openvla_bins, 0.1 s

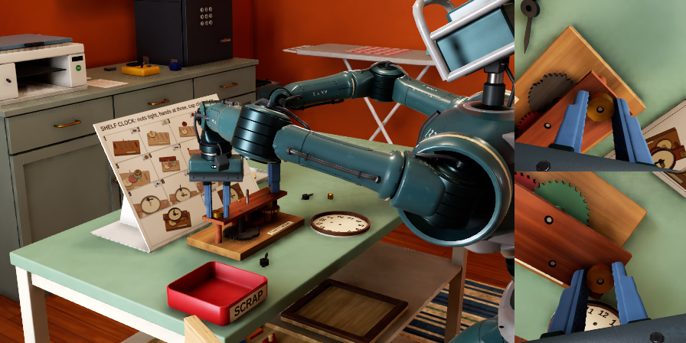R 39 32 1591, 0 95 30, -17 -30 94, 25. L -84 85 1430, 1 95 30, -100 0 4, 25. Base. Camera 604, 0 -95 -30

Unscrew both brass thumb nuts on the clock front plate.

128 128 128 128 128 128 92 128 128 128 128 128 128 92 128 128 128
